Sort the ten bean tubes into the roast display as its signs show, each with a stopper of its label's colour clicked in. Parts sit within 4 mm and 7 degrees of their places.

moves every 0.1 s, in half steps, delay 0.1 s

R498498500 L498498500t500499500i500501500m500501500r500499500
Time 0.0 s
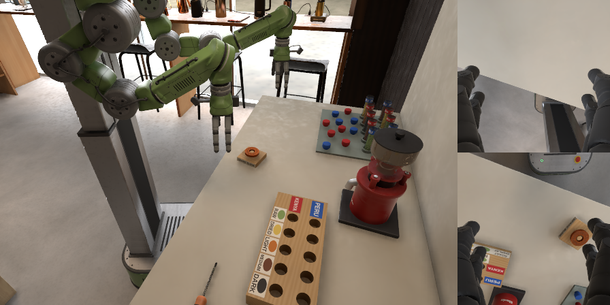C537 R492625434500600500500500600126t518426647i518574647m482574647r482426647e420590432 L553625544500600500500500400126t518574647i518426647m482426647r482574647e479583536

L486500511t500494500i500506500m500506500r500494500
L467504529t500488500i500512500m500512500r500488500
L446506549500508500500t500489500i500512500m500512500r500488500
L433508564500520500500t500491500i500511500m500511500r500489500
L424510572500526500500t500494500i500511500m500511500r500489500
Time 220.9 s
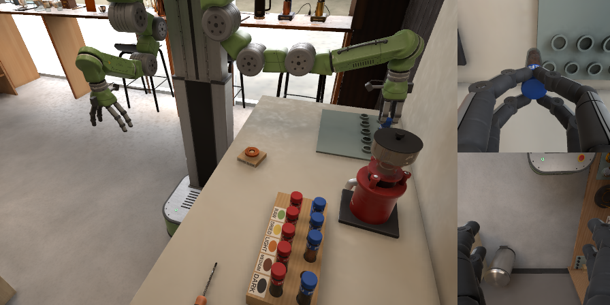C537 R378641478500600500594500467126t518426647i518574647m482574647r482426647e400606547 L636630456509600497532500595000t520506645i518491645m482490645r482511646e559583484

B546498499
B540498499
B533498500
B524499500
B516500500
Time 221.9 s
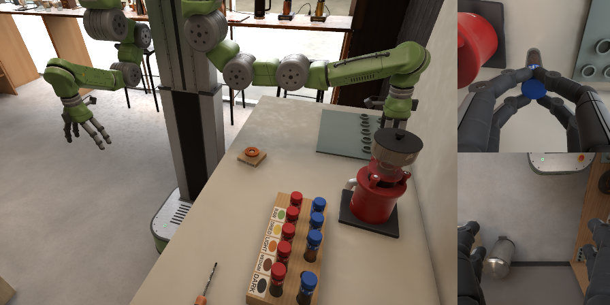C537 R368640453500600500594500467126t518426647i518574647m482574647r482426647e390606522 L626631431509600497532500595000t520506645i518491645m482490645r482511646e548583458

hold
hold
hold
hold
L471502508
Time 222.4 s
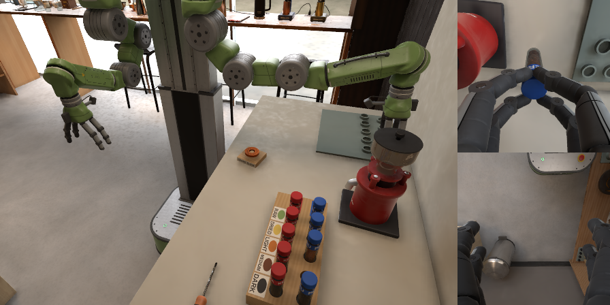C537 R368640453500600500594500467126t518426647i518574647m482574647r482426647e390606521 L625631431509600497532500595000t520506645i518491645m482490645r482511646e548583458

L439508510
L412516509
L398516507
L389518505
L387518497
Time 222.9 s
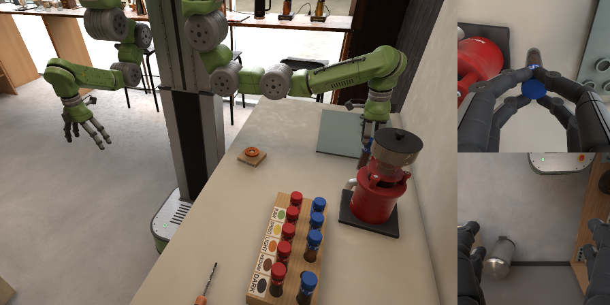C537 R368640453500600500594500467126t518426647i518574647m482574647r482426647e390606521 L609634432510599497532500595000t520506645i518491645m482490645r482511646e534594461

L389518487
L393516474501502504500
L404510457
L416504443500502502500
L433494425e473498479
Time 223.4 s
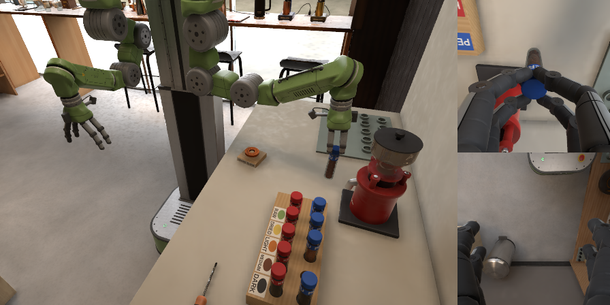C537 R368640453500600500594500467126t518426647i518574647m482574647r482426647e390606521 L582638427510599497533500595000t520506645i518491645m482490645r482511646e512601464

L448484410e493488465
L465470401498502502500
L475458401
L484444405
L491430412500502500500
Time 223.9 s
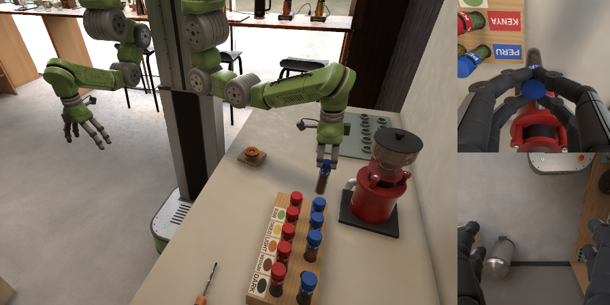C537 R368640453500600500594500467126t518426647i518574647m482574647r482426647e390606521 L569633403509600497534500594000t520506645i518491645m482490645r482511646e510596454

L503420418
L516418424498502500500
L525428420
L528440411498502498500
L514454404498504498500e530448425
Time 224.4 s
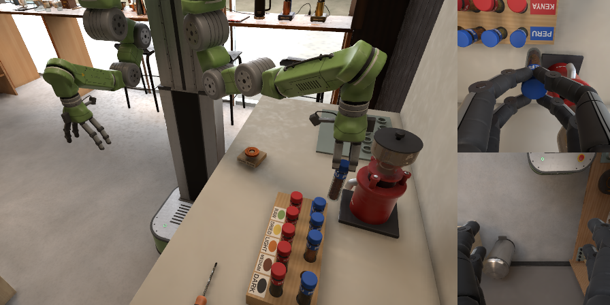C537 R368640453500600500594500467126t518426647i518574647m482574647r482426647e390606521 L571614380508600498535499594000t520506645i518491645m482490645r482511646e519577437

L495466399
L476480399
L463490401497502496500
L450502410
L442514420496502499500
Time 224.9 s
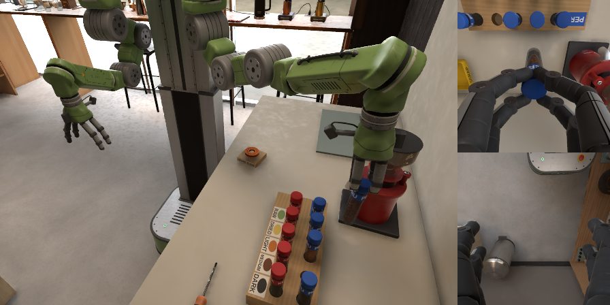C537 R368640453500600500594500467126t518426647i518574647m482574647r482426647e390606521 L569607354508600498537499593000t520506645i518491645m482490645r482511646e523563418

L438526432
L435536447498502498500
L435550468
L436560484
L447568500498502500500e471574506
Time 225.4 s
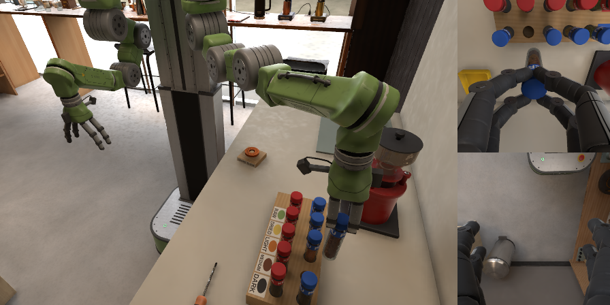C537 R368640453500600500594500467126t518426647i518574647m482574647r482426647e390606522 L553615337509600497538499592000t520506645i518491645m482490645r482511646e515562408

L459572510
L472568515
L482552514
L492528510
L497508507
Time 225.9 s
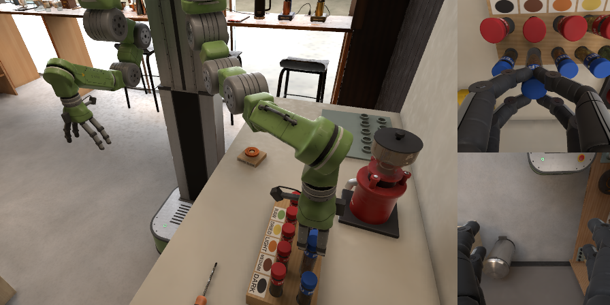C537 R368640453500600500594500467126t518426647i518574647m482574647r482426647e390606522 L543633338509600496539500592000t520506645i518491645m482490645r482511646e509579411

L499498504
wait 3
L499496504
L499496506
hold
hold
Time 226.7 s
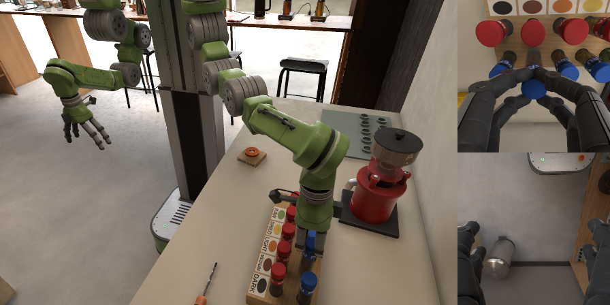C537 R368640453500600500594500467126t518426647i518574647m482574647r482426647e390606521 L543634338509600496539500592000t520506645i518491645m482490645r482511646e509580412

hold
L508500498
L513502495
L511506496
L502510500
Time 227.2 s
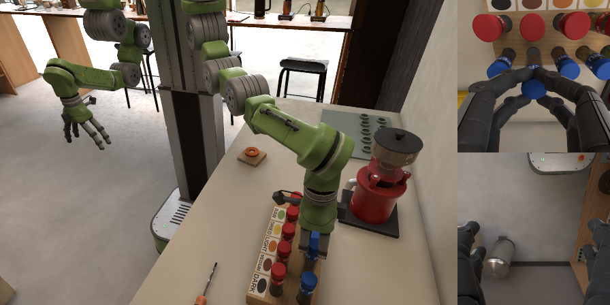C537 R368640453500600500594500467126t518426647i518574647m482574647r482426647e390606521 L545635337509600497539500592000t520506645i518491645m482490645r482511646e510579411

L498514502
L496518503
L497524505
L497528505
L496528503
